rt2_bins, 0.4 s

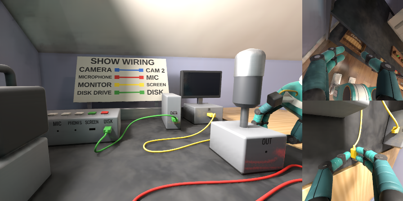R 392 -435 807, 54 -9 -83, 82 -13 55, 11, tips 0 -13 146, 12 15 148, -12 15 147. L 237 236 547, 68 -18 -71, 23 -87 44, 40, tips 0 29 145, 12 -28 146, -12 -28 146. Base. Camera 177 -32 936, 93 -35 -12, -35 -94 0

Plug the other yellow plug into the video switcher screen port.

0 135 127 127 132 151 128 222 128 126 128 128 129 128 128 130 128 128 128 128 128 128 128 175 128 128 128 128 128 128 128 128 128 128 128 128
